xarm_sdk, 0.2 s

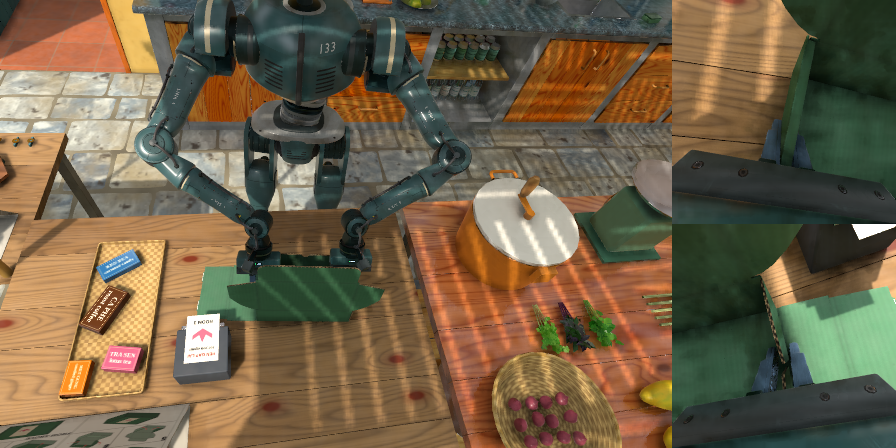R 533 -72 21, 50 2 -86, 4 -100 0, 18. L 508 173 24, 48 3 -88, 5 -100 -1, 9. Base. Camera 991 22 1023, -57 10 -81, 0 99 12
right.set_servo_cartesian([532.6, -71.7, 21.2, 179.8, -30.2, 2.5])
right.set_gripper_position(136)
left.set_servo_cartesian([507.5, 173.4, 23.8, -179.5, -28.6, 2.7])
left.set_gripper_position(72)
base.move(0.0, 0.0, 0.0)

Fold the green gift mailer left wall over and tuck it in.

right.set_servo_cartesian([532.1, -72.1, 20.7, 179.8, -30.3, 2.8])
right.set_gripper_position(146)
left.set_servo_cartesian([506.9, 174.2, 20.5, -178.9, -29.3, 2.9])
left.set_gripper_position(0)
base.move(0.1, 0.0, 0.0)
